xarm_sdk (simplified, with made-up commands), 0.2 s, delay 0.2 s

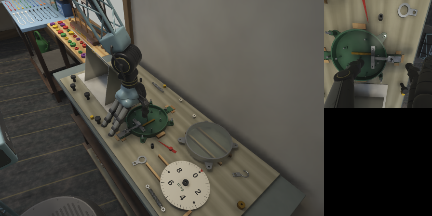R 569 -28 82, 0 -2 -100, -100 1 0, 119, tips 0 -53 185, 30 123 159, 0 90 178, -30 123 159. Camera 268 -573 722, 46 56 -69, 78 -63 1
arm.set_servo_cartesian([568.5, -27.7, 81.6, 179.9, -1.2, -90.8])
arm.set_gripper_position(667)
arm.move_thumb(0.0, -52.9, 184.7)
arm.move_index(30.3, 122.9, 158.7)
arm.move_middle(0.0, 89.9, 178.1)
arm.move_ring(-30.3, 122.6, 159.0)

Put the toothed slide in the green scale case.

arm.set_servo_cartesian([585.0, -46.9, 78.4, 179.5, -1.1, -89.6])
arm.set_gripper_position(799)
arm.move_thumb(0.0, -78.6, 175.1)
arm.move_index(30.3, 124.8, 157.1)
arm.move_middle(0.0, 82.3, 178.1)
arm.move_ring(-30.3, 124.6, 156.9)
